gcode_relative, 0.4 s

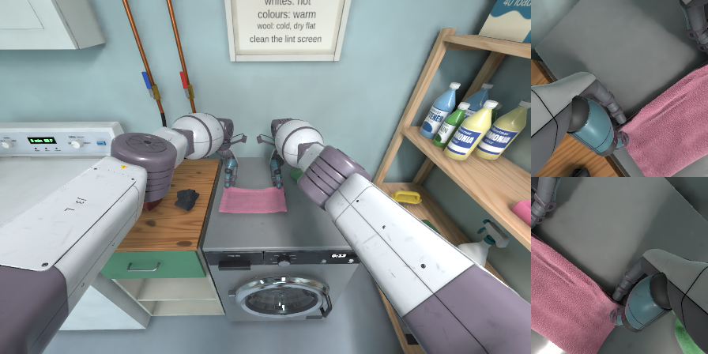R 849 -57 889, -69 -8 -72, 72 9 -69, 16, tips 21 40 153, 30 76 155, 6 76 154. L 853 165 890, -68 8 -73, -72 8 69, 16, tips 21 -40 153, 30 -76 154, 6 -76 155. Base. Head 0 40. Camera 160 -1 1516, 76 0 -64, 0 -100 0

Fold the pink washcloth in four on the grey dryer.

T1 G91 G1 X17.9 Y0.4 Z10.2 A0.8 B-4.5 C0.0 S14.2
T1 M100 (thumb) 0.0 1.0 0.3
T2 G91 G1 X17.8 Y0.5 Z10.2 A-0.4 B-4.9 C-0.1 S14.3
T2 M100 (thumb) -0.1 -1.0 -0.1
